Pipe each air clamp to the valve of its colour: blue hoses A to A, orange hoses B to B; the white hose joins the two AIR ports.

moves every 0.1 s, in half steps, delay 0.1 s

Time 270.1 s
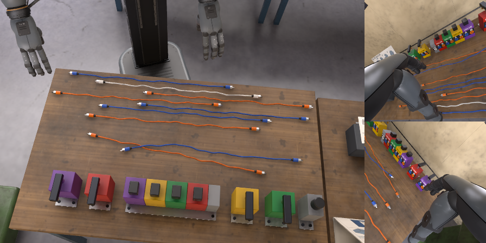C564 R394727414499600500526500403096t517487622i529606624m506607625r482607621e360684523 L524726429500600499473500596096t517513622i529394623m506393625r482393621e586712506

hold
Lm500502500
Lm500519499r501511501
Lm500544486r504542495
Li500501500m500555464r505563468
Lm500542457r504552450
Lm500519469r501525456
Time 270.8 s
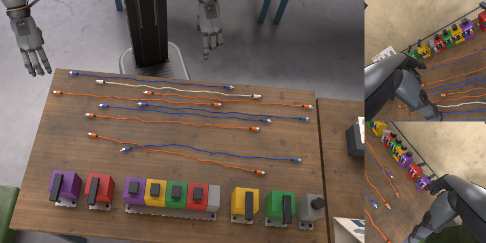C564 R394727414499600500526500403096t517487622i529606624m506607625r482607621e360684523 L524726429500600499473500596076t517513622i529395624m506446601r487448604e586712506

hold
Lm500502493r500501493
Lm500500495r500499495
Rm500498500
Rm500481499r501490501
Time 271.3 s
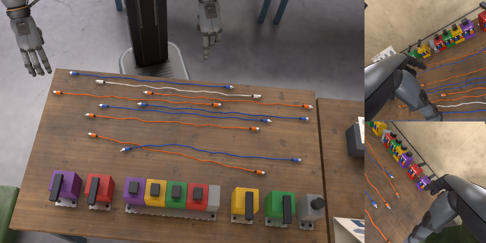C564 R394727414499600500526500403096t517487622i529606624m506607625r482607621e360684523 L524726429500600499473500596071t517513622i529395624m506457576r487461569e586712506

Rm500456486r504458495
Ri500499500m500445464r505437468
Rm500458457r504448448
Rm500481469r501476454
Rr500496476
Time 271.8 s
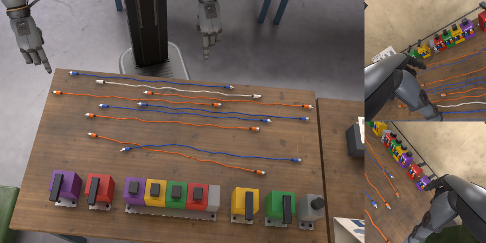C564 R394727414499600500526500403073t517487622i529605624m506549593r487544592e360684523 L524726429500600499473500596071t517513622i529395624m506456575r487460567e586712506

Rm500498493r500500492
Rm500500495
R500494500 L500494500
R500482500e500482500 L500482500e500482500
R500466500e500464500 L500466500e500464500
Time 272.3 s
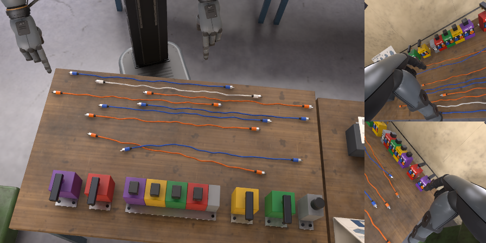C564 R394726414499600500526500403071t517487622i529605624m506544575r487540567e360685523 L524725429500600499473500596071t517513622i529395624m506456575r487460567e586712506

R500452503e500456500 L500452500e500454500
R500450503e498460499 L500448503e498456499
R500452500e500458500 L500452503e498456499
R500458500e500458500 L500458500e500458500
R500458500e500458500 L501460498e500458500
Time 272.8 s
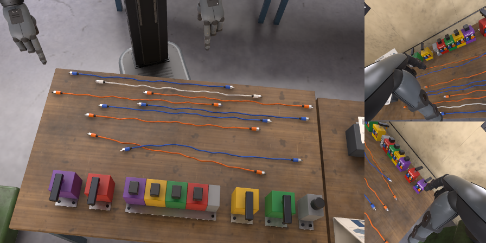C564 R394714414499600500526500403071t517487622i529605624m506544575r487540567e360674522 L524713430500600499473500596071t517513622i529395624m506456575r487460567e586701506

R500464500e500458500 L501464498e502460501
R500476500e502460501 L500476500e503468502
hold
hold
L500500500
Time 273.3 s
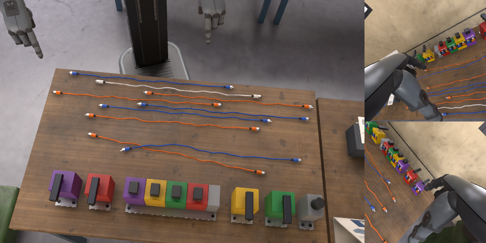C564 R394707414499600500526500403071t517487622i529605624m506544575r487540567e360664523 L524707430500600499473500596071t517513622i529395624m506456575r487460567e586692506

hold
hold
B500500502
B500500511
B500500525
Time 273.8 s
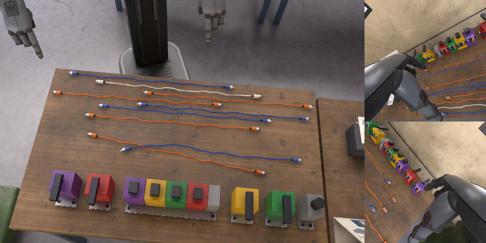C564 R394707414499600500526500404071t517487622i529605624m506544575r487540567e360665523 L525706430500600499473500596071t517513622i529395624m506456575r487460567e586692506

R504498498 L503500500 B500500541
B500500553
R507498501 L506500502 B500500563
L505500504 B500500570
R502500501 B500500574
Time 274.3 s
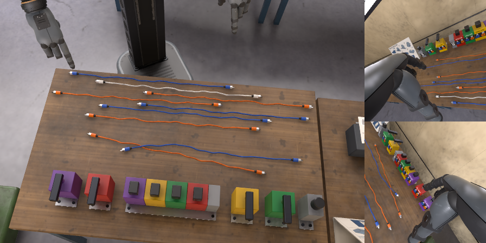C564 R421707403500600500543500410071t517487622i529605624m506544575r487540567e366665506 L546707442500600500456500590071t517513622i529395624m506456575r487460567e592692525

B500500575
B500500572
B500500567
B500500560
B500500550
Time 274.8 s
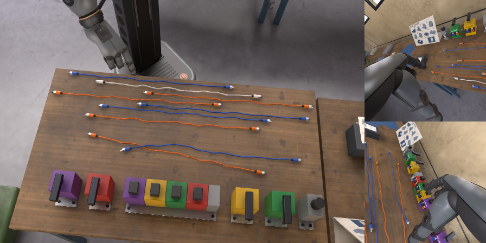C564 R462707396500600500565500424071t517487622i529605624m506544575r487540567e382665481 L573707467500600499434500575071t517513622i529395624m506456575r487460567e595692559

R497500500 B500500536
B500500521
R494500498 L497498498
R494500498 L496498495 B507500500
B517500498
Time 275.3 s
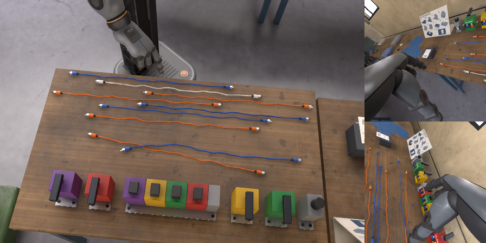C564 R477707396499600499572500431071t517487622i529605624m506544575r487540567e392665471 L580706477500600499427500568071t517513622i529395624m506456575r487460567e593692575

B529500499
B539500500
B549500500
B556500500
B560500500
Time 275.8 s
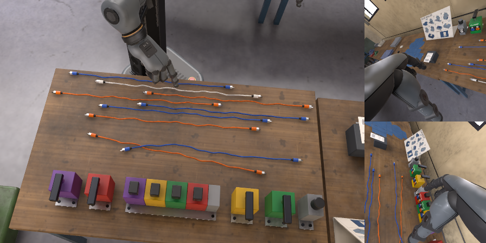C564 R491707382500600499572500431071t517487622i529605624m506544575r487540567e403665460 L594706463500600499427501569071t517513622i529395624m506456575r487460567e606692562

L497500500 B565500500
B566500499
B567500499
B563500499
B560500500
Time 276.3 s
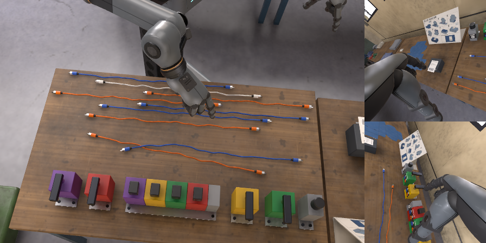C564 R516707358500600499572500431071t517487622i529605624m506544575r487540567e428665436 L620707438500600499427500569071t517513622i529395624m506456575r487460567e630692538

B552500500
B545500500
B535500500
B524500500
B512500500
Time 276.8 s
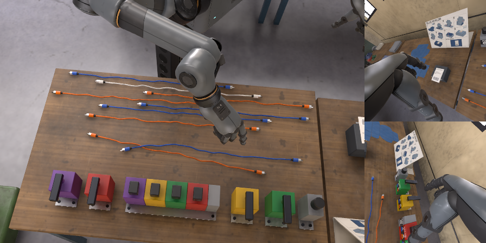C564 R533708341499600500572500431071t517487622i529605624m506544575r487540567e448665418 L637707422500600500427500569071t517513622i529395624m506456575r487460567e650692520

B504500497
B500500490
B499500480
R497500500 B500500468
R498502496 B500500458
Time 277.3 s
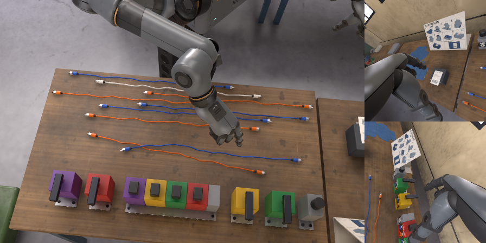C564 R529707340500600499569500428071t517487622i529605624m506544575r487540567e448665418 L635706417500600499430501571071t517513622i529395624m506456575r487460567e653692514

L499502494 B500500449
B500500442
R495498504 B500500435
L497498500 B500500429
B500500425
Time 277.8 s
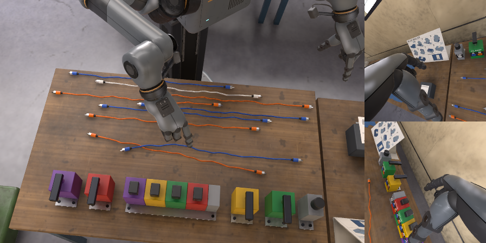C564 R495707343499600500553500415071t517487622i529605624m506544575r487540567e434665435 L616707395500600499446500584071t517513622i529395624m506456575r487460567e654692489

B500500420
B500500418
B500500419
L498498503 B500500420
B500500422
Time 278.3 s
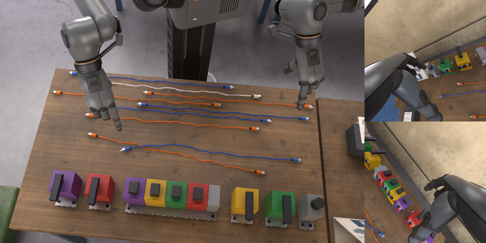C564 R452707358499600500526500403071t517487622i529605624m506544575r487540567e420665464 L582707373500600500473500596071t517513622i529395624m506456575r487460567e646692453

B500500426
B500500432
B500500438
L503500500 B500500446
B500500455
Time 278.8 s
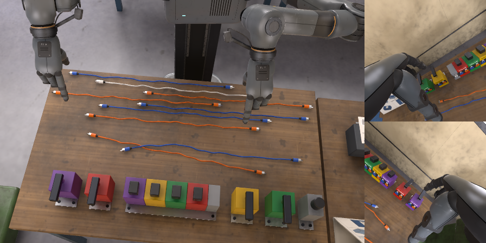C564 R419707382499600500500500400071t517487622i529605624m506544575r487540567e415665494 L548706363500600500499500600071t517513622i529395624m506456575r487460567e630692422

R503500500 B500500464
B500500474
R504500498 L504500501 B500500485
R502498497
R502498497
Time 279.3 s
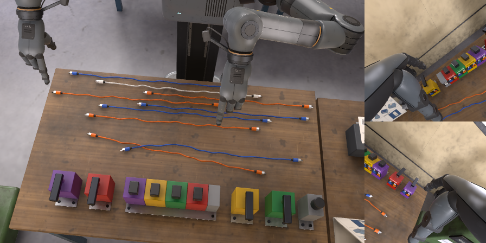C564 R408707394499600500490500401071t517487622i529605624m506544575r487540567e416665507 L535706361500600500509500600071t517513622i529395624m506456575r487460567e620692410

L503500500
hold
hold
hold
R502516494t500504501i499491501 L516514502504506501500t500496501i499509501
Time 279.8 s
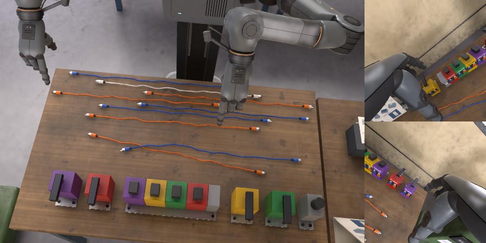C564 R408707393499600500490500401071t517487622i529605624m506544575r487540567e415665507 L536706361500600500509500600071t517513622i529395624m506456575r487460567e620692411

R505536484501498498500t500509502i499486502 L535530504510512503500t500491502i499514502
R512564471501496498500t500511501i499485497 L560554504516518505500t500489501i499516497
R518584464501496498500t500512500i499487492 L578572505519522508500t500488500i499513492
R527594462501496498500t500511495i499488486 L586580506519522508500t500489495i499512486
R530594465t500512488i499489487 L588580505518518506500t500488488i499511487
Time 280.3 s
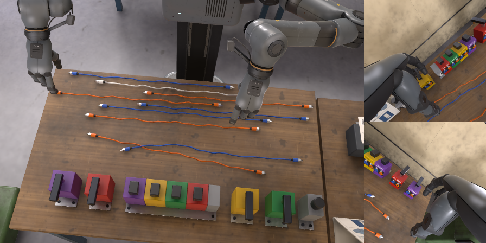C564 R410720388500600501492501400050t517499624i527586621m506544575r487540567e412666501 L547717363497599510522491597049t517501624i527414621m506456575r487460567e632697420

R531592466499496502500t500512485i499490492 L583580504515514504500t500488485i499510492
R536592467498496506500t500511488i499490497 L582582503510512500500t500489488i499510497
R542590469495498516500t500511494i499495499 L581584500500506487500t500489494i500505500
R548588471491498528500t500508499i500498500 L580584499491502475500t500493499i500501500
R554586473488498531500t500503499i499495499m500500499r500500499 L578584497486498469500t500496499i499505498m500500499r500500499
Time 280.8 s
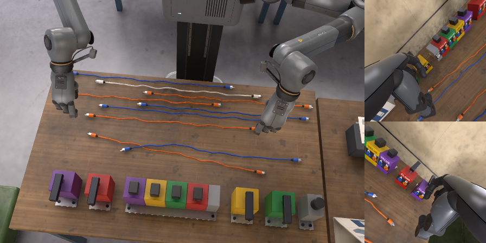C564 R420747378492600500495500400021t517519608i526570609m506544575r487540567e404675489 L572742364502598519533481592021t517481608i526430609m506456575r487460567e645699439

R556586473488498531500t500499500i500498500m500499500 L578586495482494468500t500501500i500502500m500501500r500501500
R558582474488498531500t500502500 L576586493479490468500t500498500r500500501
R561582474489498534500t500502500i500500501 L575588492476486466500t500499500i500501500r500500501
R564580476489500534500t501507498i500493498m500500498r500500499e511634427 L573590491474484465500t501491498i500508497m500500498r500499498
R566578478488500531500t500501500i500501500m500501500r500500501 L570590488471480465500t500499500i500500501m500499500r500500499
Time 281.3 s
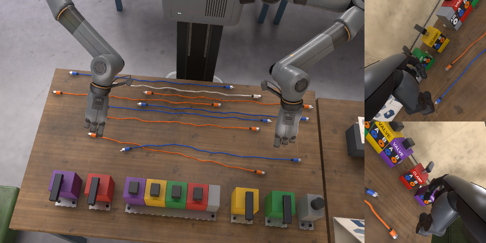C564 R433768371466594491498490401016t517522608i526568609m506543575r487540566e397707472 L592763362528596505522489597017t517478608i526432609m506457575r487460567e648700447

R569578480488500531500 L569592486468476463500t499500500i500497501
R569578486490500533500t499499501i500504501m500500501 L565594485468474463500t499502501m500500501r500500501e489584484
R569578486491502531500 L558594484468470463500e477594474
R567578489491502528500 L548590484470470464500e468600473
R546562493492500519500 L531572489478480476500e470576479
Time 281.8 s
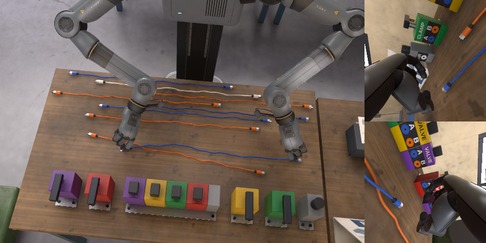C564 R452791366439577484501480402015t517524608i526568609m506544575r487540567e409737454 L612789357561579491497514599015t517476608i526432609m506456575r487460567e646720444

R524546498 L516552495489490489500
R506522502499500502500 L506524499495496496500
hold
hold
hold
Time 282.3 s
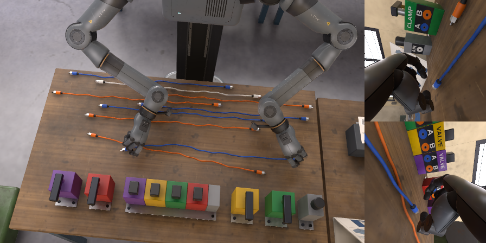C564 R456799365434572482502477403015t517525608i526568609m506544575r487540567e417745449 L615798357568572490491522597015t517476608i526432609m506456575r487459567e642731442

hold
hold
R492516494500498500500t500505500i499495500 L498516493500498500500t500495500i499505500
R487534490 L497534488
R491542493 L499540489500498500500
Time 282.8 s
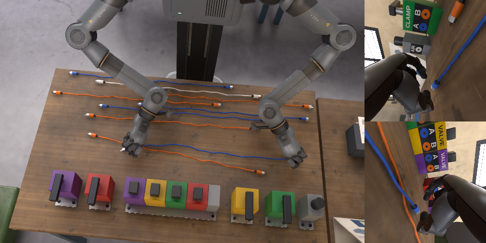C564 R455801365434572481503478403011t517527608i526566609m506544575r487540567e417745449 L615801356568573490490522597012t517474608i526434609m506456575r487459567e641732441

R495536496i499495500 L501534496i499505500
R498520499 L502522501t500499500i499505500
R500510500t501502500i499495500 Lt500499500i499505500
Rt502502500i500495500 L500506500t501498500i500505500
Rt502502501i500495500 Lt501498500i500505500
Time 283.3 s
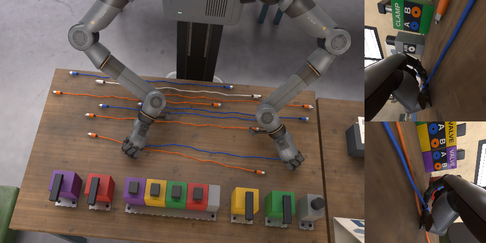C564 R455806364434572481503477403004t515530607i525559609m506544575r487540567e419747449 L615806355568572490490523597004t517469607i525441609m506456575r487459567e638736440

Rt502503500i500495500 Lt501497500i500505500
R500506500t502500500i500499500 L500504500t501498499i500503498
R502498501t503507497i500493496m500500498r500500498 L496496502t501491496i499509495m500500497r500500498
R507488501502496501500t504514494i499487492m500500497r500500497 L489484501501504498500t502485492i499514490r500500497
R516472499500484500500t505519491i499483489m500500497e484476498 L481468498500520500500m500500497
